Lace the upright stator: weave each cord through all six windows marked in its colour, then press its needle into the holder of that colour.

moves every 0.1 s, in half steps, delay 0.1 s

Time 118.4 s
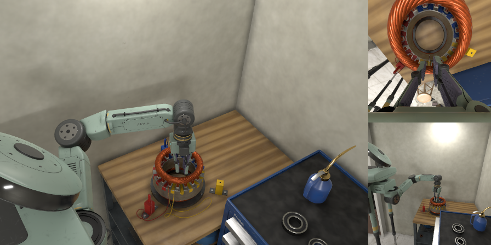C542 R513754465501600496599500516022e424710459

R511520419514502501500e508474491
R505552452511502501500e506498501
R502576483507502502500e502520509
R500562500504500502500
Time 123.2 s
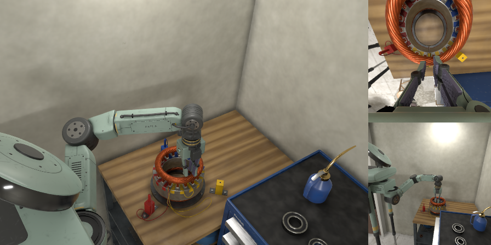C542 R518754467502600496589500546017e429712460

R491580518493498495500
R500560497
R500524497500500500500
hold
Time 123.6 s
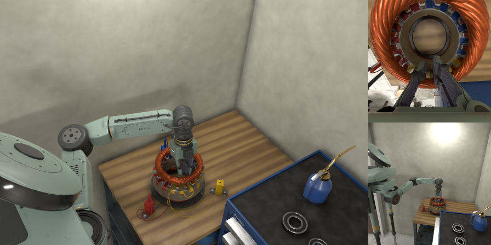C542 R515766473505599490588500547017e424721462

hold
R502510499
R500520497500500500483
R500518497
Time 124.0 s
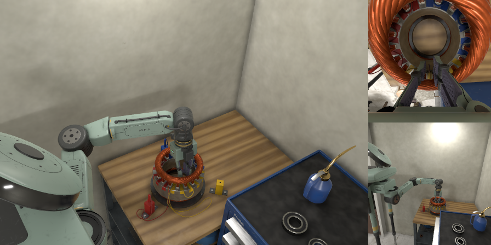C542 R515768472505599491588500547017e424722462

R500508500
hold
hold
hold
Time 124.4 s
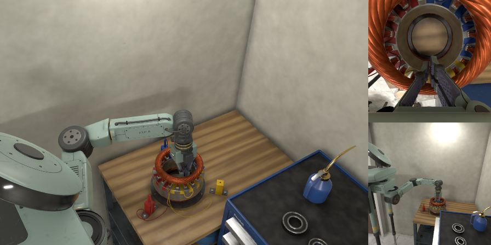C542 R515770472505599491588500547003e424723462

R497500503500498500500
R491498518500496500500
R484496534500496500500e489496496
R477496545500496500500e489496496
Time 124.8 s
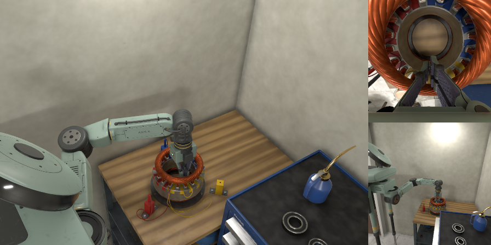C542 R514769475505599491587500549003e423723462

R476498546e490500498
R479500538500490500500e490500498
R483500527500480500500
R487500516501470502500
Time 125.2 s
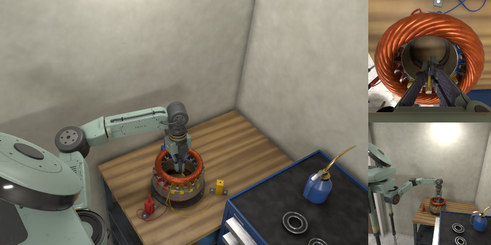C542 R510769482506599490586500552003e421723461

R491500508501466502500
R496500498500464500500
R498500494502468499500e491490495
R501500494500480500500
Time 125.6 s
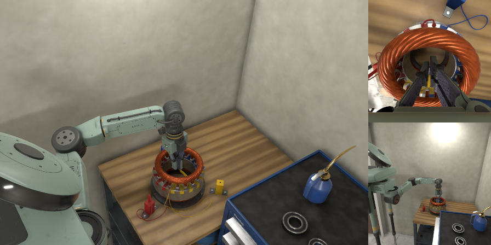C542 R507769484507599492571500570003e418722461

hold
R500500500
hold
R505498496
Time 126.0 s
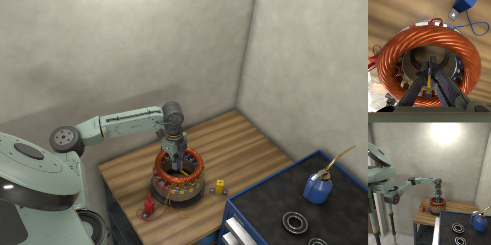C542 R507769484508599493565500576003e417721460

R527500476
R550500457e532492507
R553502454e533486506
R539500463e528492506
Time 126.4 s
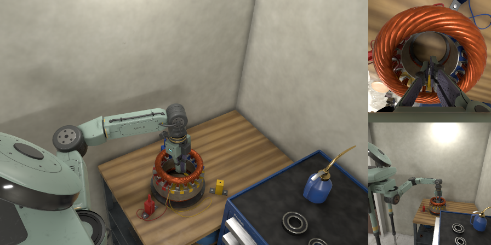C542 R514769478508599493565500576003e423719461

R520500481
R508502494500500500510
R502502499500500500507
hold
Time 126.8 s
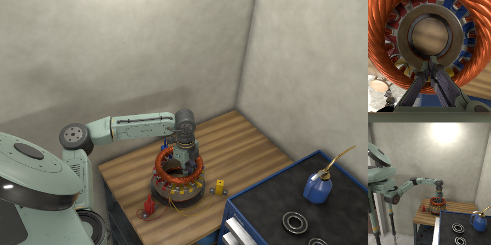C542 R518770474508599493565500576006e425719462

hold
R498494501
R495470504
R495442507
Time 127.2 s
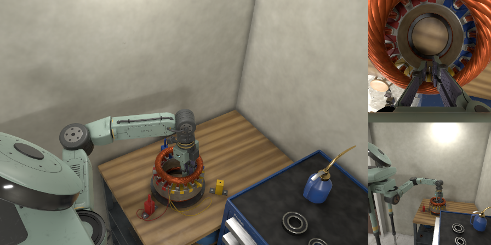C542 R518769474508599493565500576013e425719462

R503430500504500502500e512458490
R514436489505502506509e526454491
R536456468508502509500e547458495
R555478450508502509500e564464496
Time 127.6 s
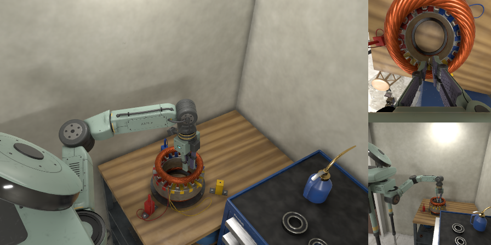C542 R519755473505600496565500576018e430710460

R564500440509502511500e573472497
R559518446510502510500e573482497
R537552467509502508500e549504503
R513578487506502508500e523522509
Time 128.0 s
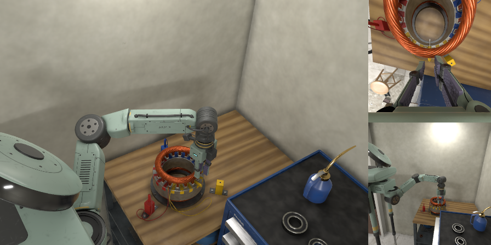C542 R532756462498600503566500575022e444707460

R500562500e508520509
R498524501
hold
hold
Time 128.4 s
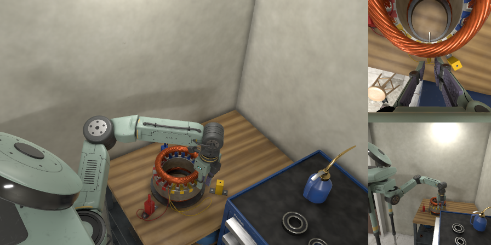C542 R532766462495600504567500574022e445709461

R498512501
R496520501500502500478
R497518503
R498508501
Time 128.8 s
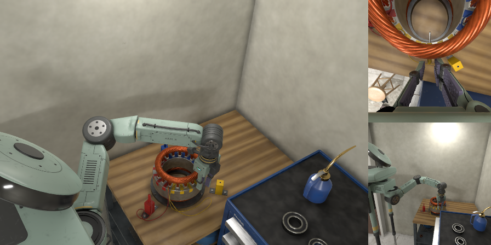C542 R532769462495600504567500574021e444711462

R500502500
hold
hold
R502500499
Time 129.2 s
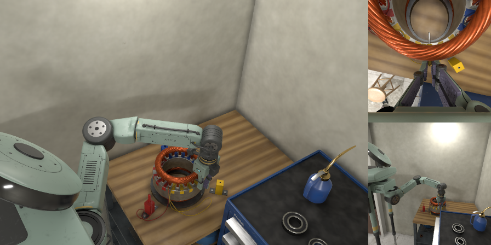C542 R532769462495600505567500574008e444711462

R513498487
R524494475
R536496465
R540498467e542492494
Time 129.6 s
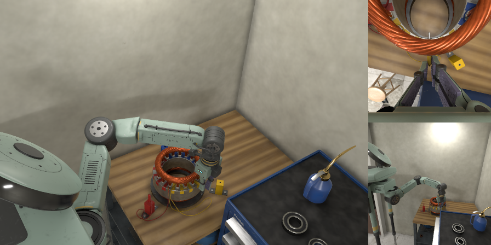C542 R534769460495600504567500574008e447711462

R543500480500490500500
R540500501500480500500
R537500524500470500500
R533500537502466499500
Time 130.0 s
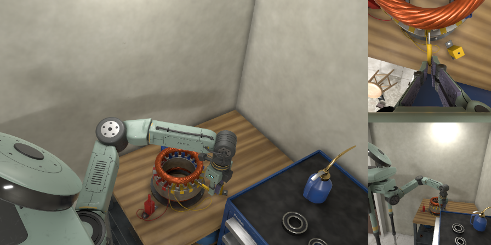C542 R543769456494600504562500578008e456710461

R527500545502464499500
R519500542502468499500e517498496
R510500528500480500500e510496497
hold
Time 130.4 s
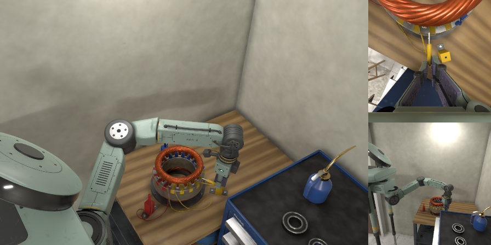C542 R549769465493600503539500592008e463711460

hold
R500500500502500499500
hold
hold
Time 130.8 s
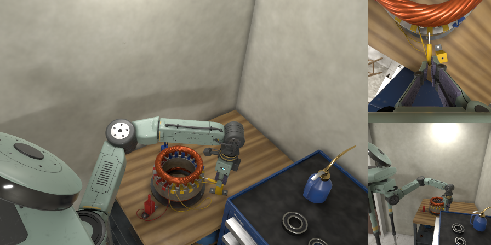C542 R549769465494600503538500592008e462710460

R470500514
R443500526498502501500
R441500525
R457502517e458496503
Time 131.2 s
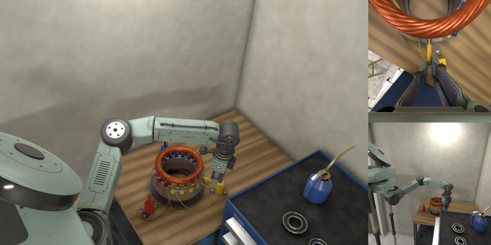C542 R542769469494600503539500592008e454711461

R476502509
R490502503500500500510
R498500501500500500506
R500500500
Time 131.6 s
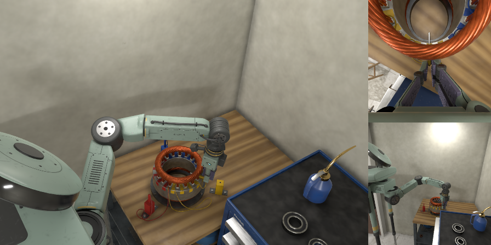C542 R537769470494600503539500592010e451710461

hold
R500496500
R504470499
R507444496
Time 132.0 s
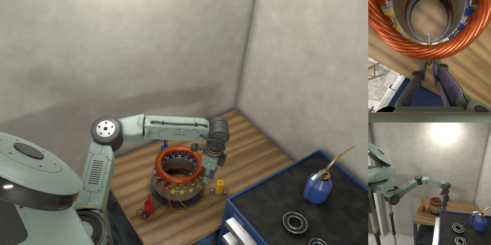C542 R537769470494600503539500592014e451710461

R500432500499500496500e495472488
R485436507497500490503e472476492
R457458520495498488500e439492498
R433480529494498487500e416504502
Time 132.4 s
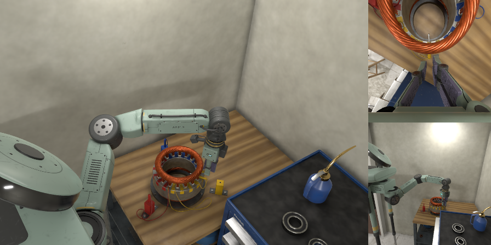C542 R536755471498600501539499592016e446705460

R419504533493498488500e402518500
R423520532493500488500e406528499
R451554519495500491500e434540505
R484578508496498493500e465548511
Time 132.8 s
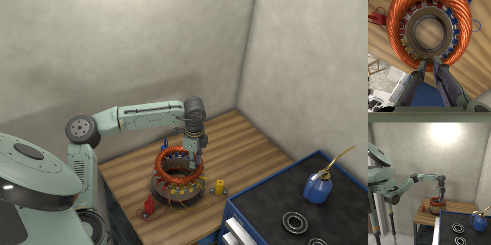C542 R522756477506600498538500593017e430708459

R502560499e486534509
R502526499e497512503
hold
hold
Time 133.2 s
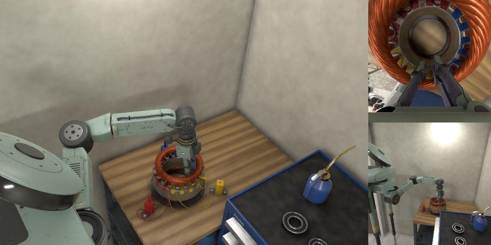C542 R519767477510599496537500593017e426715461

R502510499
R503520497500498500483
R503518497
R500510500
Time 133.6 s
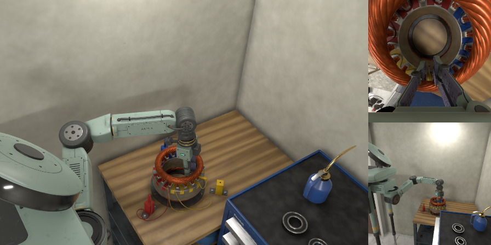C542 R520769477510599496537500593017e426716461

hold
hold
hold
R498498501
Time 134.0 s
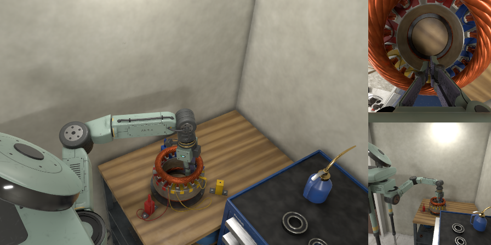C542 R520770477510599496536500593003e425717461

R482496507500498500500
R466496515500496500500
R452496521e460498489
R450498521500498500500e459498487
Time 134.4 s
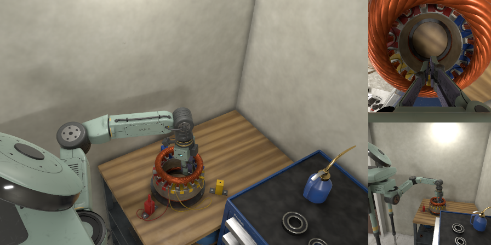C542 R515769479510599496535500594003e420717460

R459500516500490500500e464498488
R468500511500480500500e473496489
R480500504500470500500e481490490
R489500499500466500500e487486490
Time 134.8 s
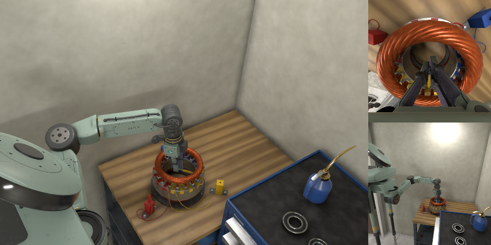C542 R507769482510599497525500597002e414716457

R496500495500464500500
R503500495500468500500
R505500496498480501500
hold
